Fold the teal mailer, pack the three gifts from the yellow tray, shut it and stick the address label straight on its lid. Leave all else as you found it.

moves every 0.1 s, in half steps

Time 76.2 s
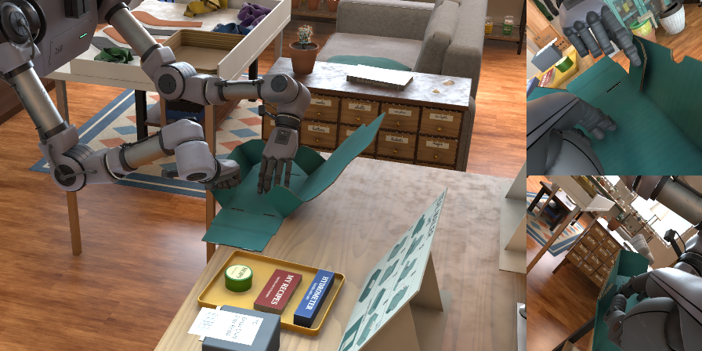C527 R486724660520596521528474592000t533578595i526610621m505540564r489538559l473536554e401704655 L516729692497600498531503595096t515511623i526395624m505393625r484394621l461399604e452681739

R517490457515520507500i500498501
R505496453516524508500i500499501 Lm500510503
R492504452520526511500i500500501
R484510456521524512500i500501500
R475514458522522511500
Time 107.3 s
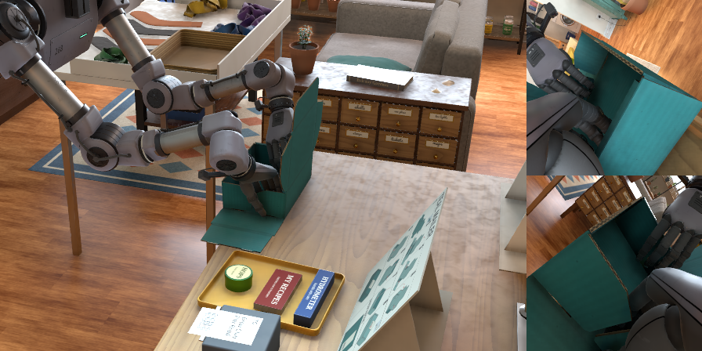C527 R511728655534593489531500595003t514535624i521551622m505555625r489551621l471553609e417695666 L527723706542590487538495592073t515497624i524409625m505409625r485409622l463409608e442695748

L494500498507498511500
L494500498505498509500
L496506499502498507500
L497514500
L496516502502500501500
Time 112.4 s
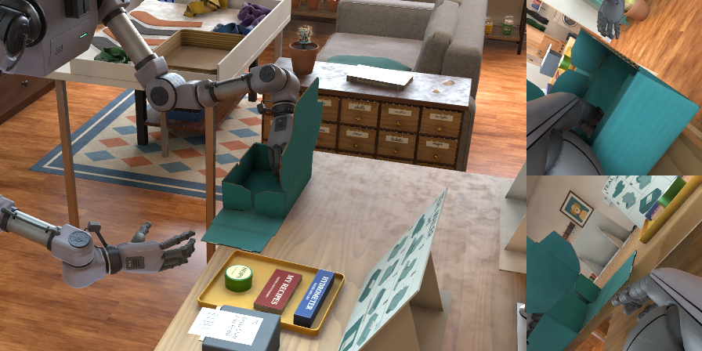C527 R456735637546500589589500454096t515487623i526606624m505606625r484606622l461599605e344700628 L527727705536593488538498592073t515497624i524409626m505409625r485409622l463409608e445693748

R500504497506500502500
R508510494519502502500
R516512493526504503500
R519512492529506503500
R523510491524504502500
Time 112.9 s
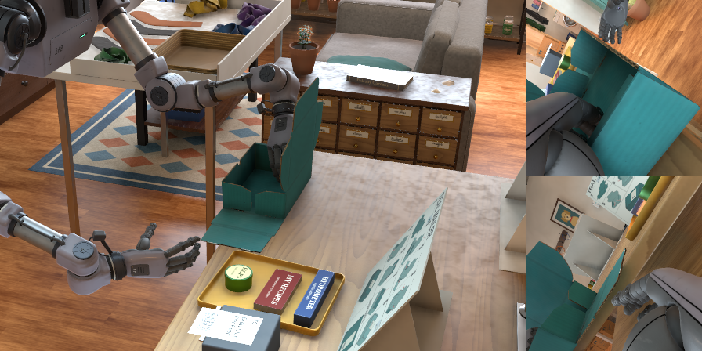C527 R459737636548488587588508453096t515487623i526606624m505606625r484606622l461599605e349703631 L527727705536593488538498592073t515497624i524409626m505409625r485409622l463409608e445693748

R524506489517502501500
R526500488509502502500
R526498488
R520498491
hold
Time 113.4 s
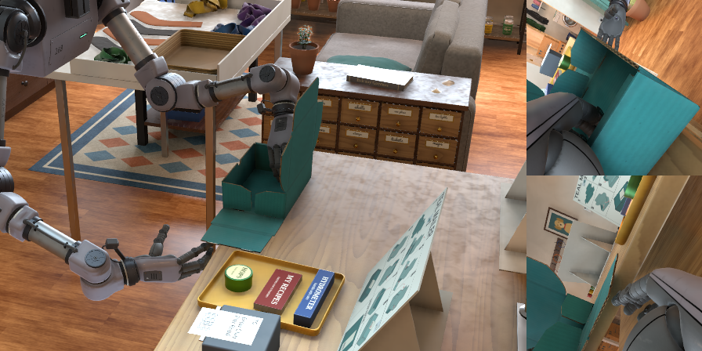C527 R468737633549478584587514453096t515487623i526606624m505606625r484606622l461599605e358705632 L527727705536593488538498592073t515497624i524409626m505409625r485409622l463409608e445693748

hold
Li500498500
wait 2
R497500497
R495500496
R495500496
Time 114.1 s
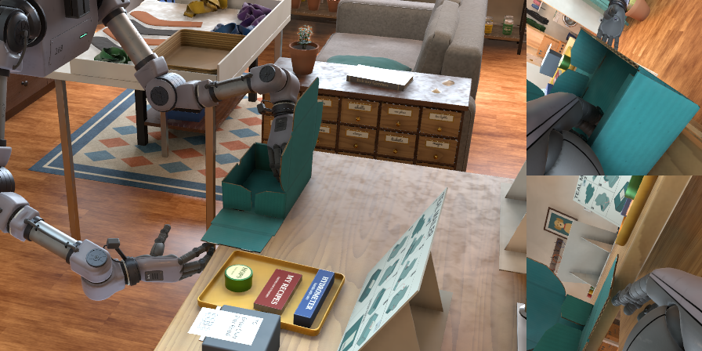C527 R468737633549479584587514453096t515487623i526606624m505606625r484606622l461600604e358704631 L527727705536593488538498592073t515497624i524409625m505409625r485409622l463409608e445693748

Li500498500
hold
hold
R498486499497504503500t500509502i500497501m500496500r500497500l501496502
R501470498494510508500t500512502i499493501m500493500r501493500l501494503
R503460500492510506500t500515501i499490501m500490500r501490500l502491504
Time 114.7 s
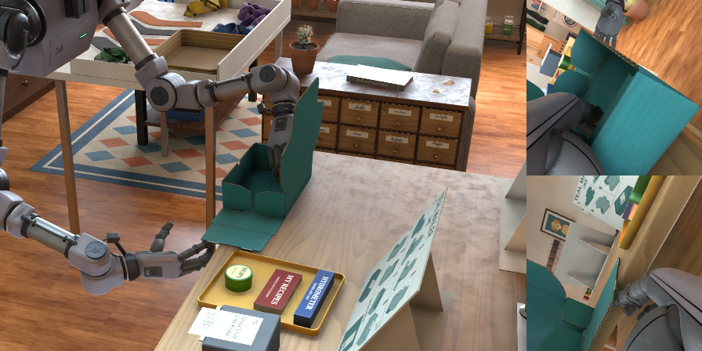C527 R468735633552481583586515450096t515491624i526604625m505604625r484604622l461598606e354704631 L527727705536593488538498592073t515497624i525409625m505409625r485409622l463409608e445693748

R503454503492508504500t500512500i499489500m500489500r501490500l502492503
R506452505492508504500t500510500i499490500m500489500r501489500l502490502
R506450508490508502500t500510500i499489500m500489500r501489500l502490501 L494524501
R508452509480500496500t500511500i499489500m500489500r501489500l502490500
R511456509469490493500t500511500i499488500m500489500r501489500l502490500
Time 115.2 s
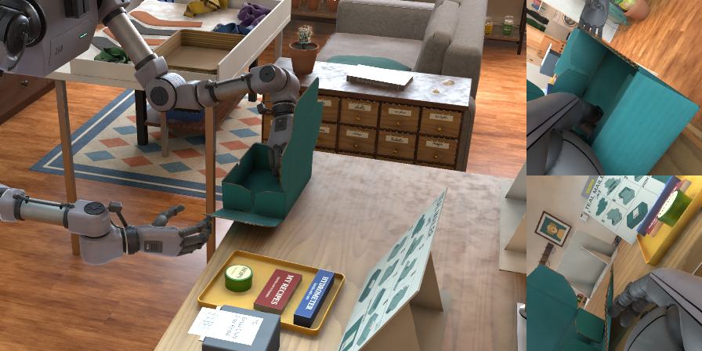C527 R471721634557493582582510443060t515511624i524587625m505586625r486586622l465581609e347701629 L527727705536593488538498593073t515497624i524409625m505409625r485409622l463409608e445693748

R518458510465486492500t500511500i499488500m500489500r501489500l502490500
R520460514465484489500t500509500i499488500m500489500r501489500l501495500
R519466515466484488500t500502500i499490500m500495500r500495500l501496500
R520472516465484486500t500502500i500495500m500495500r500495500
R522474518461484484500i500499500m500499500r500497500
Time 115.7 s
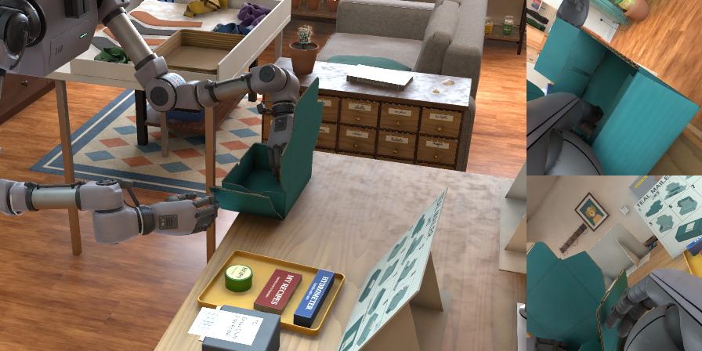C527 R475712638547514587588487455036t515522625i523572626m505573625r487573622l467572609e353702627 L527727705536593488538497593073t515497624i524410625m505409625r485409622l463409608e445693748

R524478517461484481500t501506499i500499500m500498500
R526480519460482480500t501511498i500496499m500497499
R528482520462482480500i500495499
R528484520465482479500t500497500i500501500m500499500
R526488519467482478500t499493501
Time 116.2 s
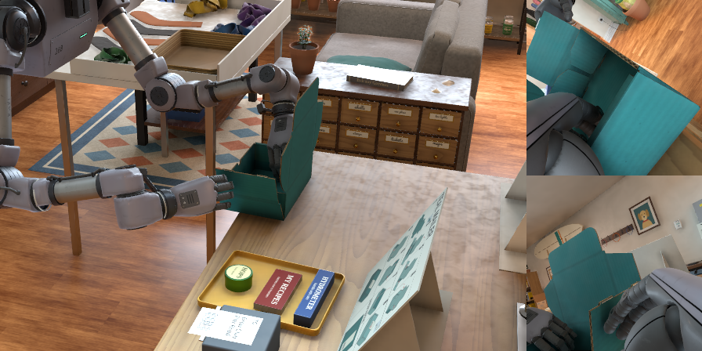C527 R484707643537540584588456482022t516531623i522566624m505569624r487571622l467571609e366703629 L527727705536593488538497593073t515497624i524409625m505409625r485409622l463409608e445693748

R524490517465480476500
R526492516465478474500i500504501
R526494516466478472500
R526494519466478472500i500503501
R526494519469478472500
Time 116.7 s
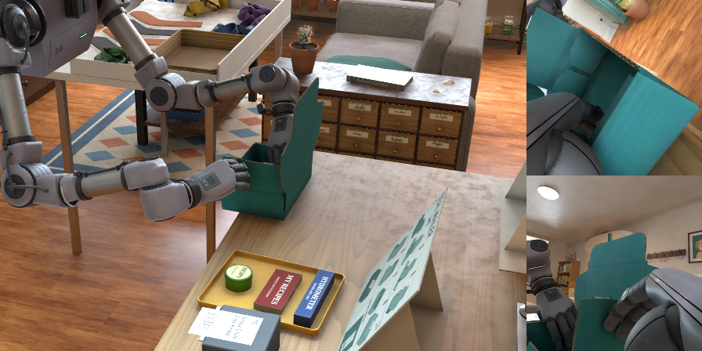C527 R491705648533557575573434518031t515524624i523570625m505570625r487571622l467571609e382703631 L527727705536593488538497593073t515497624i524409625m505409625r485409622l463409608e445693748

R524496517472478472500
R523498513472478472500 Li500498501
R521502512474476471500
R520504511476474470500i500500501
R518506510477474468500
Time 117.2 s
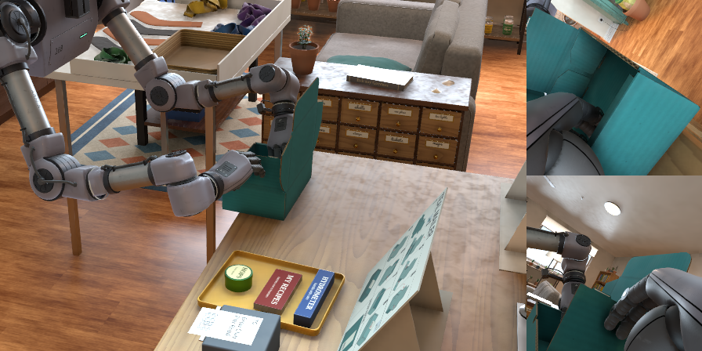C527 R498705652535565567545425549032t515524624i523571626m505570625r487571622l467571609e397698634 L527727705536593488538497593073t515497624i524410626m505409625r485409622l463409608e445693748

R518508507478474467500i500500501
R516510508478476469500i500500499 Li500497500
R511518512480484486500
R505526512479494503500
R499526507480500509500
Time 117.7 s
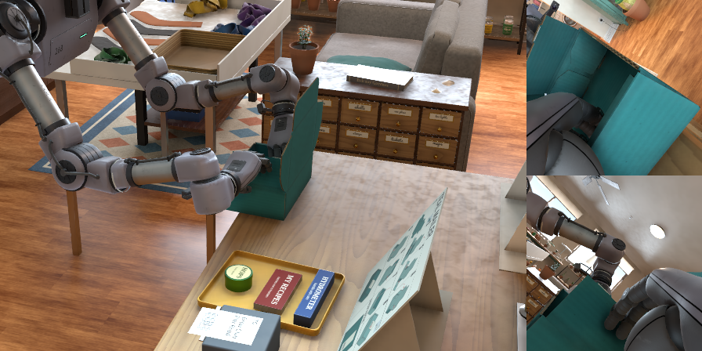C527 R503709654536571561521431569032t515524624i523572625m505570625r487571622l467571609e408694637 L527727705536593488538497592073t515497624i524410626m505409625r485409622l463409608e445693748

R496520502481502510500 Li500497499
R496520502477502512500i500497499
R498520506470500514500i500495499
R501520511470500514500
R501520514470500514500i499494499
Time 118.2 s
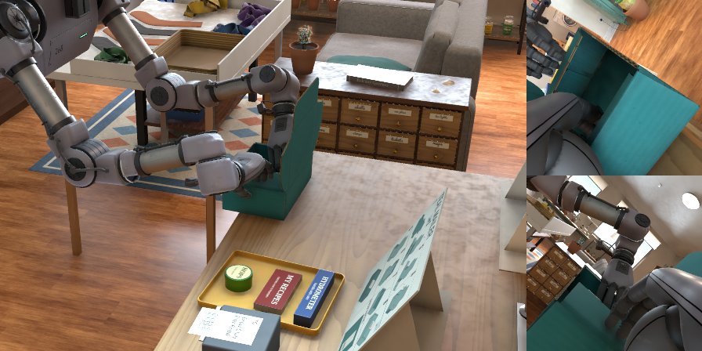C527 R503714655528586543527450582032t515524624i523571625m505570625r487571622l467571609e412694643 L527727705536593488538497593073t515497624i525409625m505409625r485409622l463409608e445693748

R503522513467500509500i500495500m500500501
R507524511466500501500 Li500498501
R508524506465500489500
R509526502463500482500
R511528499465500479500
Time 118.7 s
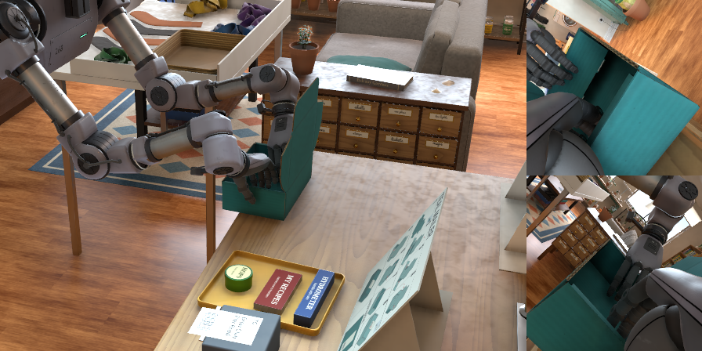C527 R506719657532594514526477594031t515524624i523570625m505570626r487571622l467571609e415696656 L527727705536593488538497593073t515497624i525409625m505409625r485409622l463409608e445693748

R511528496470500480500
R508524496471502482500
R505522497476504485500
R503514497485504493500
Li500499500
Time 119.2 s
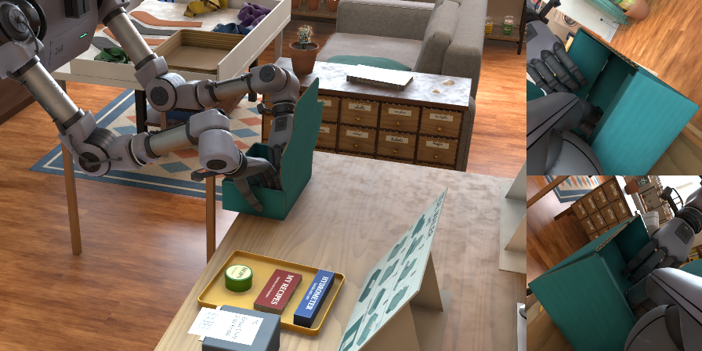C527 R509724656545589493525495597031t515524624i522569625m505570626r487571622l467571609e413698665 L527727705536593488538498593073t515497624i525409625m505409625r485409622l463409608e445693748

Ri500498500
hold
Rt500501500i500498500m500498500r500498500l500498500 Li500499501
R497504497t500504501i500499500m500494500r500495500l501495500
R498504496499498502500r500495500
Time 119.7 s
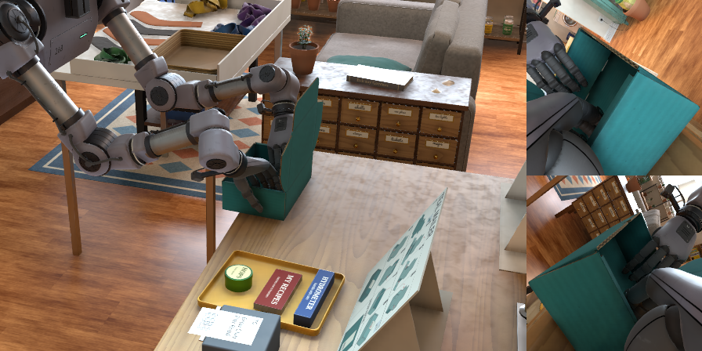C527 R509724656545589492525495597028t515525625i523570626m505567626r487568622l468568610e413698665 L527727705536593488538498593073t515497624i524409626m505409625r485409622l463409608e445693748

R499504494t500504500m500494500r500495500l501495500
R498504493499500502500t500506500m500500499r500494500l501495500 Li500499500
R497504495497500503500t500506499r500495500l501494500
R497504495t500501499i500498499m500498499l501497500
R498504496499498502500t501512496i499490498m500492498r500497499
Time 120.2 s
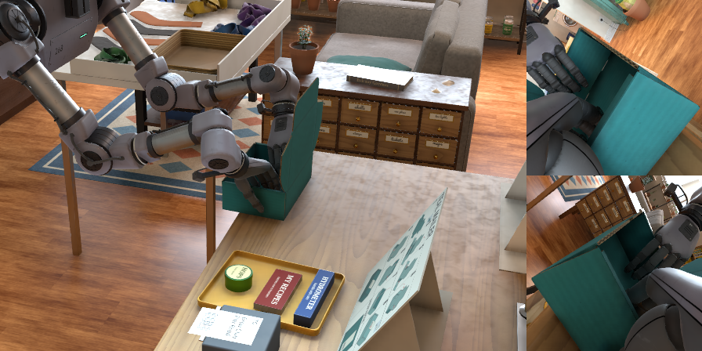C527 R510725655544590492524497597024t515529624i523570626m505566625r488562622l469561610e414698665 L527727705536593488538498593073t515497624i525409626m505409625r485409622l463409608e445693748

R498504493499498502500t503525490i499482495m500488497r500495498
R499504492497500503500t504536484i498478493m500487495r500494498
R499504492497500503500t504534484
R499506492t504533485r500496499
R499506492497500503500m500488496
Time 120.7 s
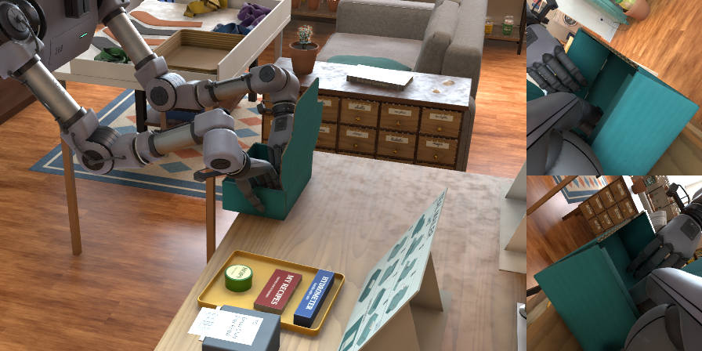C527 R510725654542590492523498597015t515534623i522566625m505563624r488560621l469561610e415697664 L527727705536593488538498593073t515497624i524409626m505409625r485409622l463409608e445693748

R499506492r500496499
R499506494497500503500r500496499
R498506496t504530486i499483494m500490497r500495499l500499500
R500504500500500500500i499486495m500491497r500497499l501497500 Li500499500
hold
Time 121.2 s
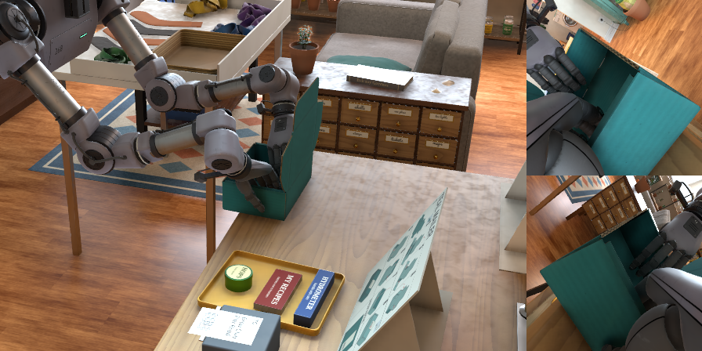C527 R510725653541591490523500597003t515540622i522559623m505558624r488557621l469559610e416696664 L527727705536593488538498593072t515497624i524410625m505409625r485409622l463409608e445693748

Ri499487495m500491497r500496499
R499502502500500497500t504523489i499488496m500493498r500497499 Li500498500
R499502502497500485500t503517493i499492498m500495499
R499504502494500472500t502512496i500495499m500496499
R497502503493500468500t501509497i500496499r500498499
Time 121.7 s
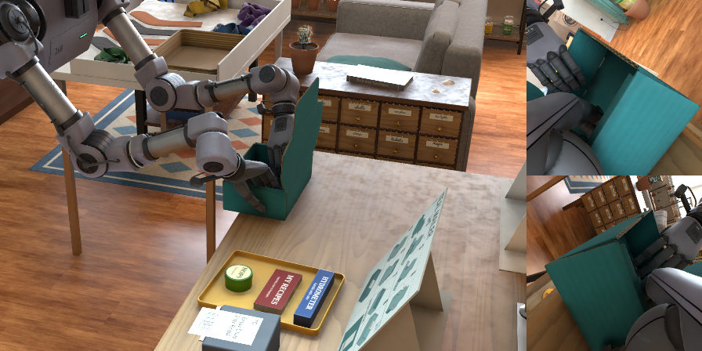C527 R510725653551586488522500597004t515539622i522559624m505558625r488557621l470558610e411699665 L527727705536592488538498593072t515497624i524410625m505409625r485409622l463409608e445693748

R499502502491500467500t501507498i500498500m500497499
R500504500493500468500t500506498
R499506502494500472500t500505499i500499500 Li500498501
R499510502497500485500t499504499m500498499
R497516500t499504499i500500499r500499499
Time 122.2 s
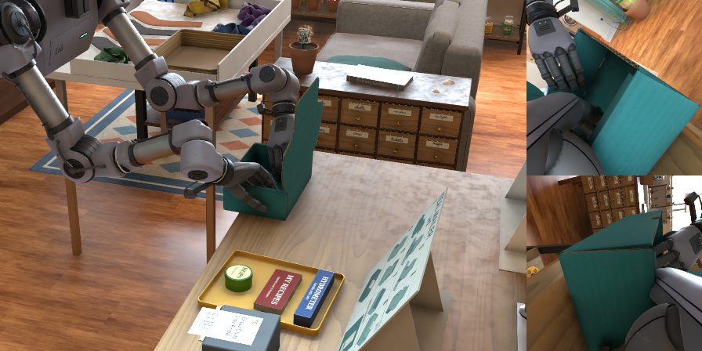C527 R511725653569571484523500597006t516537623i522559624m505558625r488557621l470558610e403704668 L527727705536593488538497593073t515497624i524410626m505409625r485409622l463409608e445693748

R497522500t499506499i500499500m500497500l500499500
R497526500l500498500
R494530501t501507498i500498500m500498500r500502501
R494534501
hold
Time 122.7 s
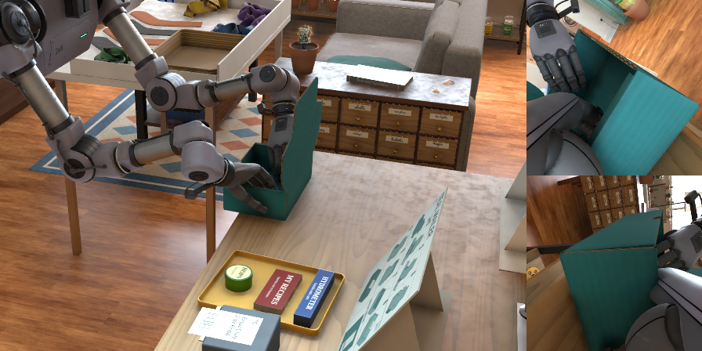C527 R511726653568572484523500597006t515537623i521559624m505557625r488559621l470556610e403704668 L527727705536593488538498592073t515497624i524410626m505409625r485409622l463409608e445693748

Li500498500
R494534501498498493500
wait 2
Rt501505498m500499499
Rt500502500i500499500
Rt500499500i500501500m500501500
Rr500501500l500501500
Ri500502500m500502501r500502500l500502500
Rt500500499i500502500m500502500r500502500
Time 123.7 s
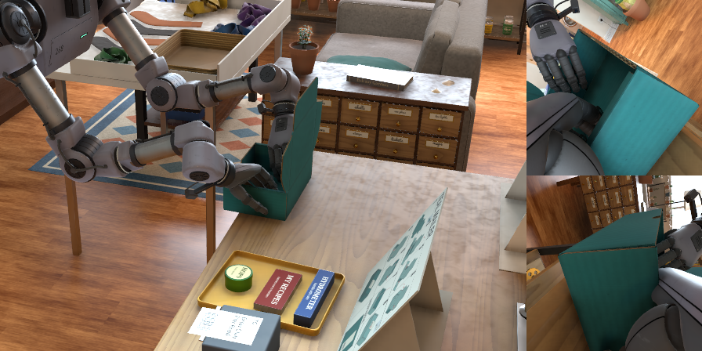C527 R511726653567572484524499597009t514535624i522559624m505558625r488560621l470557610e403704668 L527727705536593488538498592073t515497624i525409625m505409625r485409622l463409608e445693748

Rt500498500i500504500m500504500r500504500l499504500
Rt501492500i501508501m500508500r499507500l499506500
Rt501488500i501510501m500510500r499509500l498511500 Li500499500
R493530496t501491501l498510500
Ri500503500
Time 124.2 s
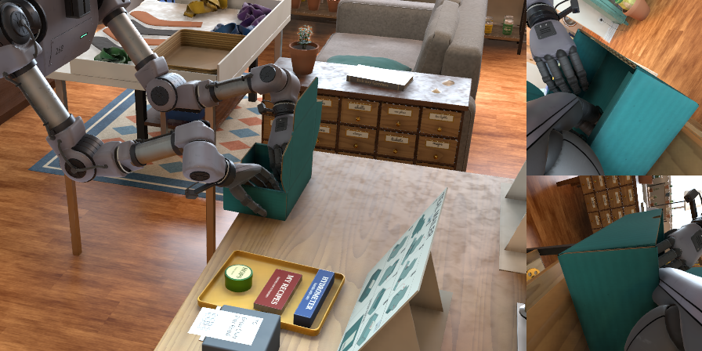C527 R511726653567572484524499597030t515524624i523570625m505569625r487569621l468568610e403704668 L527727705536593488538497592073t515497624i525409625m505409625r485409622l463409608e445693748

hold
R491526498i500499500 Li500500501
R488502498496496492500
R484474500
R469440506499496492500
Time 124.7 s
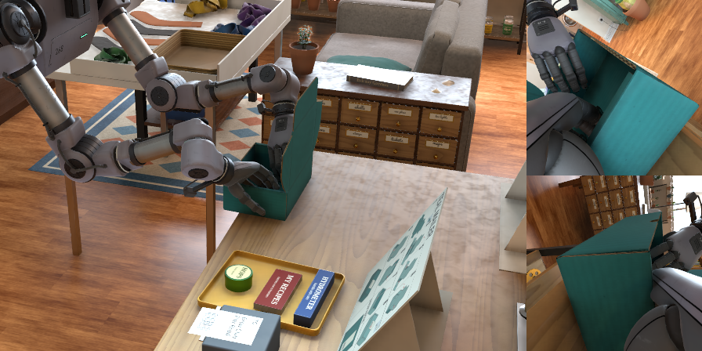C527 R510724653568572484523500597031t515523625i523570625m505570625r487570621l467570610e403704668 L527727705536593488538498593073t515497624i524409626m505409625r485409622l463409608e445693748

R457416511507500495500
R461414510520512504500 Li500499500
R475422505535522511500
R487428500543526514500
R491438495544526516500
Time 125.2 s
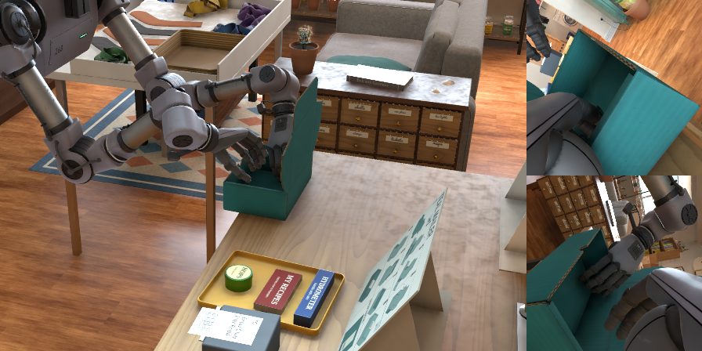C527 R502702655563578492536480591031t515523625i523570625m505570625r487570621l467570610e402705667 L527727705536592488538498593073t515497624i524410625m505409625r485409622l463409608e445693748

R495448493543526517500
R498450493543526517500
R498454493543526514500
R499454492543528514500
R498456493544528516500
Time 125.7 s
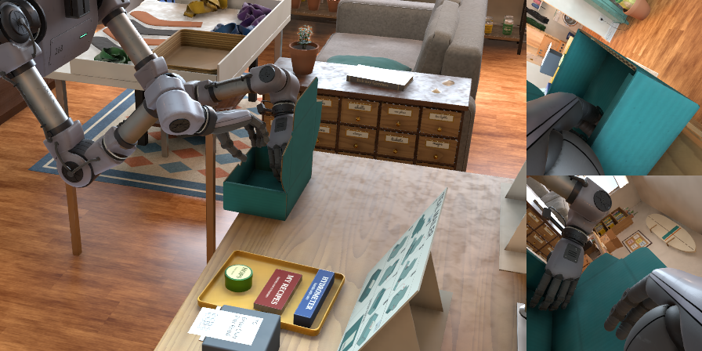C527 R502689654551585509559457568031t515523625i523570625m505570625r487570621l467570610e405703659 L527727705536592488538497593073t515497624i524410625m505409625r485409622l463409608e445693748

R499458492543526514500
R501458493543526514500
R501458493544526516500
R502458491543528517500
R502456491543528517500
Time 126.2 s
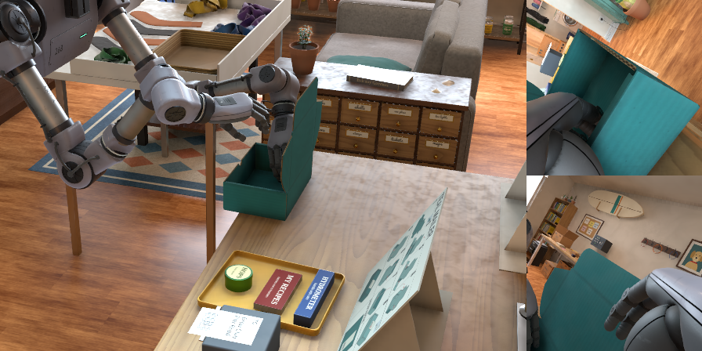C527 R502675653543583535581447525031t515523625i523570625m505570625r487570621l467570610e406701654 L527727705536592488538498593072t515497624i524410625m505409625r485409622l463409608e445693748

R504456493544528516500
R506458492543528514500 Li500499501
R512456492543528514500
R520454491541526516500
R540456492535522514500
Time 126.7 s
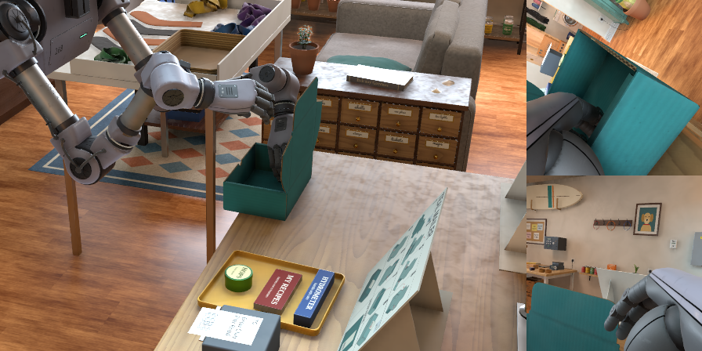C527 R506662651544571556589458483031t515523625i523570625m505570625r487570621l467570610e412697653 L527727705536592488538498593073t515497624i524410626m505409625r485409622l463409608e445693748

R562460494528518510500
R574478501516510506500 Li500498500
R576498511
R559520525
R537534533 Li500498499
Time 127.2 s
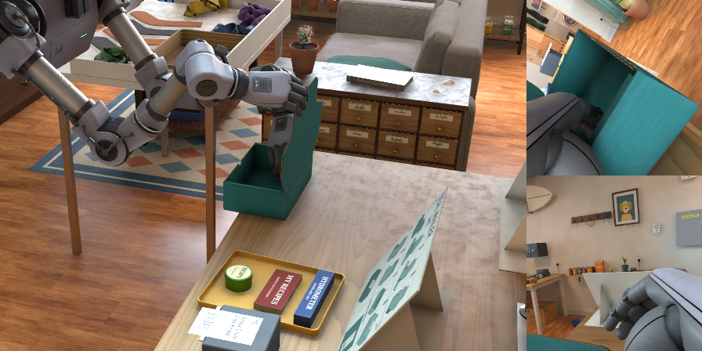C527 R525658653545565562589466471031t515523625i523570625m505570625r487570621l467570610e425687659 L527727705536593488538497593073t515497624i524409626m505409625r485409622l463409608e445693748

R515528523
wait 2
Li500499501
Li500499501
hold
R497504500
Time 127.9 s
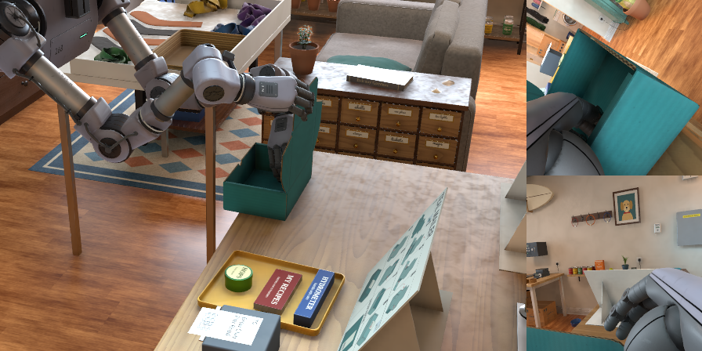C527 R527661656545565561589466470031t515523625i523570625m505570625r487570621l467570610e425688662 L527727705536592488538497593073t515497624i525409625m505409625r485409622l463409608e445693748

R499504502
Li500499501
hold
hold
R499504502t500504500i500498500m500497500r500497500l501497500
R503508505t500506500i500496500m500495500r500496500l501495500
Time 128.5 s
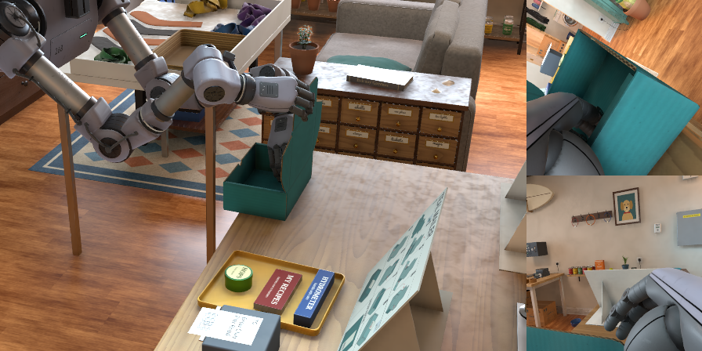C527 R528661657545565561589466470030t515524625i522569625m505569625r487570621l467570610e425688663 L527727705536592488538498593072t515497624i524410626m505409625r485409622l463409608e445693748

R505510507r500496500
R503510505t500505500i500496500m500495500r500496500l501495500
R500506503t500505500i500496500m500495500r500496500l501494500
Ri500496500m500495500r500496500l501494500
Rt500505500i500496500m500495500r500496500l501494500
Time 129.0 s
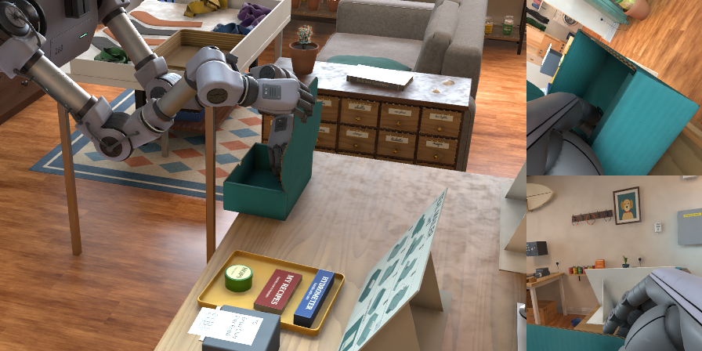C527 R529663658545565561589466470015t515532625i522563625m505561625r488563621l469561610e425688664 L527727705536592488538498593073t515497624i524410626m505409625r485409622l463409608e445693748

Rt500505500i500496500m500495500r500496500l501494500
Rt500505500i500496500m500495500r500496500l501494500
Rt500505500i500496500m500495500r500496500l501494500
Rt500505500i500496500m500495500r500496500 Li500499500
R496502499498500499500t500506500i500496500m500495500r500496500
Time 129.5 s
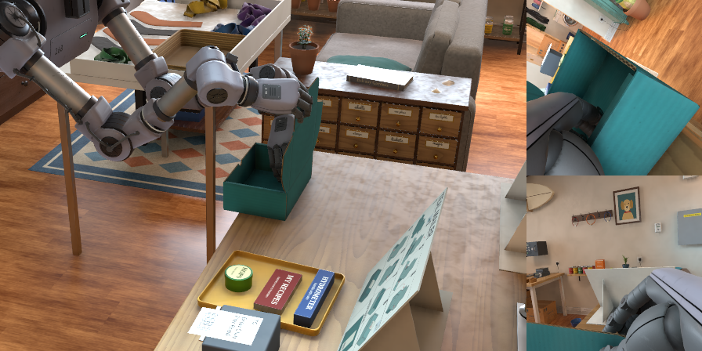C527 R529663658545565561589466470003t515538625i521558625m505554625r488557621l471553610e425688664 L527727705536592488538498593073t515497624i524410626m505409625r485409622l463409608e445693748

R489504501494500482500t500502499i500498500m500499500r500495500
R481506505489500466500t501513495i500494497m500498498r501494500
R475508508486500460500t503524489i499488495m500495497
R478508508486500457500t504531484i499483492m500493495 Li500499500
R479506506486500457500t503528486m500493496
